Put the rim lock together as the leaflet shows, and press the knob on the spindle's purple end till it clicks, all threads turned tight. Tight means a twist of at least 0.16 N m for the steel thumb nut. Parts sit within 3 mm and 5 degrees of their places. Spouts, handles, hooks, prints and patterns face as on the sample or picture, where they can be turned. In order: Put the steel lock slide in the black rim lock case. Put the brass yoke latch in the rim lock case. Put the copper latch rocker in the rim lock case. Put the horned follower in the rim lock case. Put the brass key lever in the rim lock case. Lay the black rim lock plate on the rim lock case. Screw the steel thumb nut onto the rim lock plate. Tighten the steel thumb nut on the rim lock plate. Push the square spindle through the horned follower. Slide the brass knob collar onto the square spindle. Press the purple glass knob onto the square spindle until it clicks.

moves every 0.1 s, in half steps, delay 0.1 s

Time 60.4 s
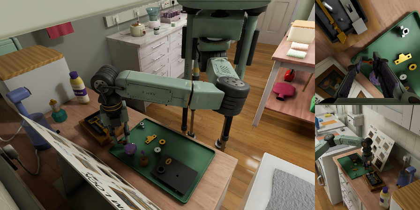C538 R457624365500600500597500526030e547578360

R451452545500456500500
R445452550500450500500
R444454552500448500500
R449462548500452500500
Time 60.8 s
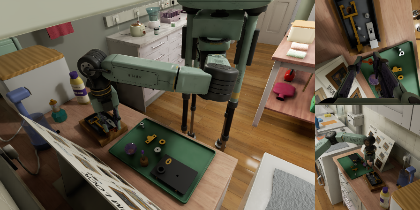C538 R448614374500600500585500553030e537568364

R459476537500462500500
R470496528500470500500
R481514518500480500500
R489522509
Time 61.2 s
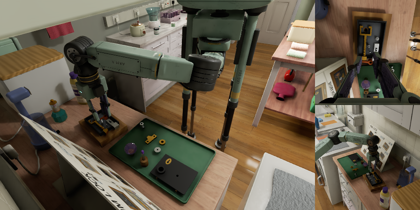C538 R439609382500600500565500576030e526564368

R496520502
R500512500
R500504500
hold
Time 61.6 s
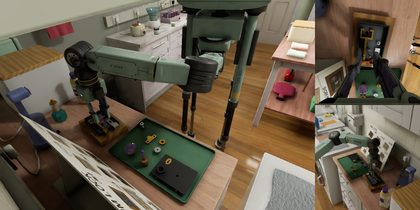C538 R437613383500600500562500578030e525565368

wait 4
R500502500
R500506500
R500510500
R500510500
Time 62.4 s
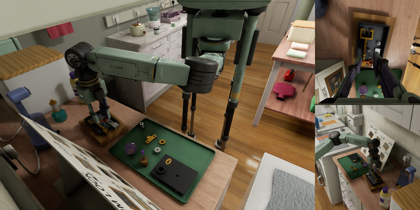C538 R437614383500600500562500578030e525566368

R500510500
R500510500
R499512502
R499512502
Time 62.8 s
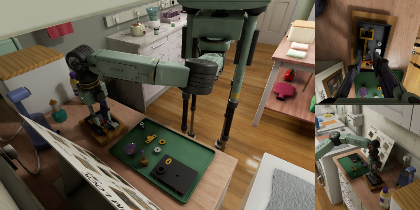C538 R437616383500600500562500578030e525567368

R500510500
R500510500
R500510500
R500512500
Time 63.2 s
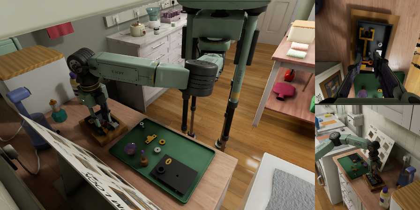C538 R437619384500600500562500578030e525568367

R500512500
R500512500
R500510500
R500510500
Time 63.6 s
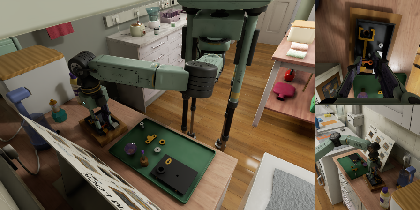C538 R437621384500600500562500578030e525569367

hold
R500502500
R500500500
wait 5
R500500500500500500504
hold
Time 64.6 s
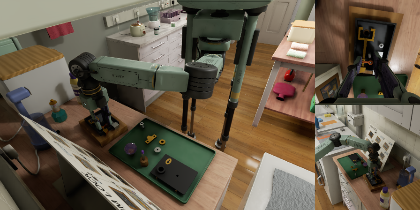C538 R437622384500600500562500578030e525569367

R498498499
hold
hold
hold
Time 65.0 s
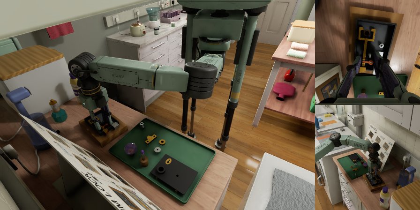C538 R437622383500600500562500578034e525569367

R500490500
R503476499499500502492
R504456501499496502500
R509446501500492500500
R518456502501482498500
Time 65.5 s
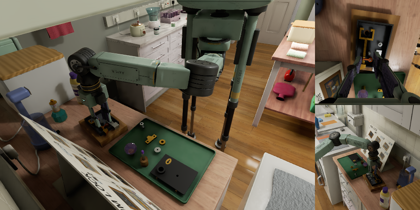C538 R438615383499600499561501579026e526565368

R532476502500470500500
R547500505500454500500
R559518505502442501500
R572530507503430499500
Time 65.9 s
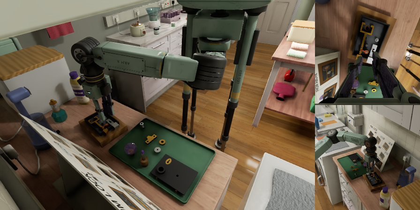C538 R444611384499600499543501590026e532562367

R579532507501422498500
R578532509501422498500
R574532508501426498500e569506490
R565528507501436498500e559524486
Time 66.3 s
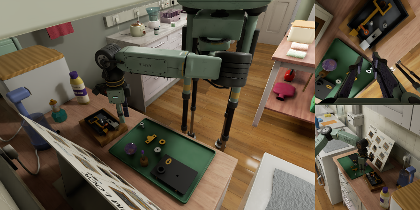C538 R462618386499600500483500599026e552560364

R554522505500446500500e550516493
R543516504500456500500e542502499
R533514505501466498500
R521510502501478498500
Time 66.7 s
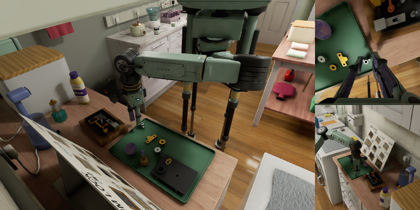C538 R473623387499600499448500585026e561562363

R514506500500486500500
hold
hold
hold
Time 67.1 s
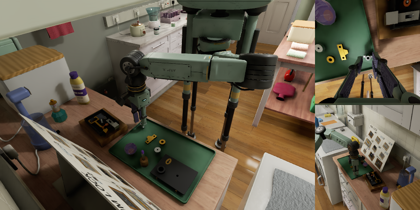C538 R476624387499600499440500580026e563562363

hold
hold
R500508500
R499514502501502498500
R499514502
